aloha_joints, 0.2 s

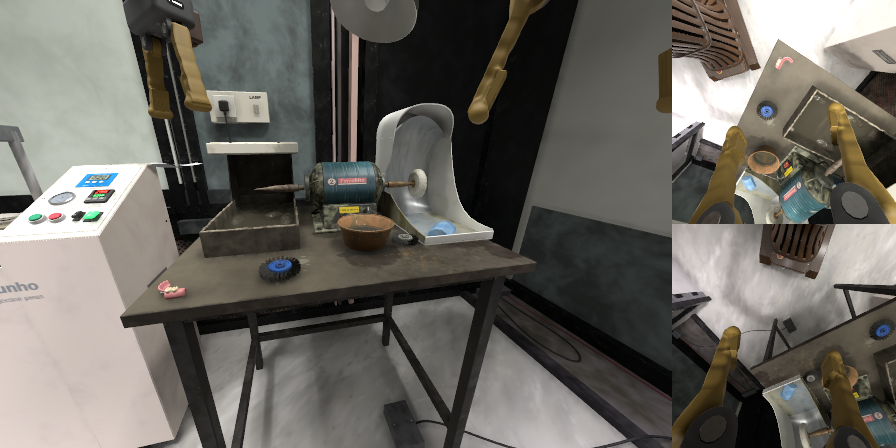R joints 121 10 80 87 119 88 -107, 431 9 254, 0 0 -100, 0 100 0, 100. L joints 157 -11 -51 109 27 -67 -59, 338 435 280, -2 -1 -100, 0 100 -1, 100. Torso joints 294. Camera 165 51 221, 79 52 -32, 55 -83 -1
[2.737, -0.193, -0.896, 1.910, 0.475, -1.162, -1.034, 1.00, 2.107, 0.181, 1.401, 1.513, 2.085, 1.543, -1.862, 1.00, 0.294]

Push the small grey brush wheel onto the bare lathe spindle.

[2.730, -0.191, -0.893, 1.917, 0.483, -1.148, -1.039, 1.00, 2.101, 0.183, 1.396, 1.521, 2.079, 1.533, -1.858, 1.00, 0.270]
